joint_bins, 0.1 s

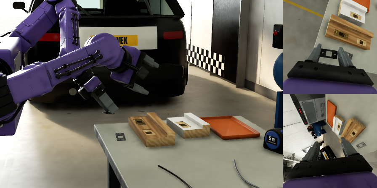R joints 132 84 65 132 83 43 94, 499 -182 1067, 66 59 -46, -39 -25 -89, 71. L joints 138 24 57 137 52 75 107, 418 58 919, 62 -1 -78, 18 -97 16, 56. Torso joints 656. Camera 267 -1461 1316, 16 96 -22, 99 -16 1

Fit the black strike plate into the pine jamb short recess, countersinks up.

128 128 128 128 128 128 128 193 124 136 131 124 133 123 129 124 128
